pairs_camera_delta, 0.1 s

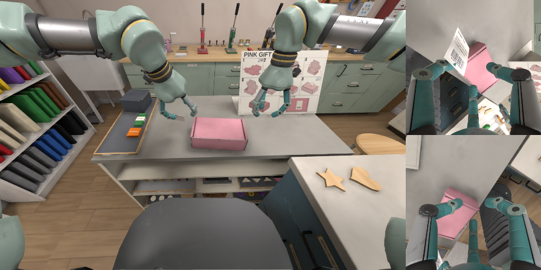R 218 -87 478, -1 74 67, -3 67 -74, 49, tips 0 -31 147, 28 16 147, -29 16 146. L -65 -89 471, 26 42 87, 6 -90 42, 61, tips 0 36 147, 39 -22 146, -31 -18 147. Base. Head 0 45. Camera 1299, 0 -70 -71

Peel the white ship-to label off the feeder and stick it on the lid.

R: position x=-18 y=-7 z=+21 rotation rx=-3.1 ry=-2.5 rz=-2.5 grip=-21 thumb thumb_x=+0 thumb_y=+12 thumb_z=+0 index index_x=-11 index_y=-6 index_z=+0 middle middle_x=+10 middle_y=-6 middle_z=+0 | L: position x=+53 y=+3 z=-3 rotation rx=+9.9 ry=+3.9 rz=-3.9 grip=-27 thumb thumb_x=+0 thumb_y=-10 thumb_z=-4 index index_x=-21 index_y=+12 index_z=-5 middle middle_x=+15 middle_y=+8 middle_z=-6 | base forward=+0 left=+0 turn_left=+0.0
